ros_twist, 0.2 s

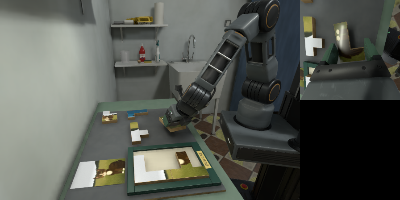R 421 166 73, 36 -50 -79, -83 -56 -3, 70. Camera 398 766 417, 19 -90 -39, -98 -20 -1

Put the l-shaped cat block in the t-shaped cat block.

twist: {linear: {x: -0.006, y: 0.025, z: 0.037}, angular: {x: 0.10, y: -0.03, z: 0.68}}
gripper: {position: 0.061}
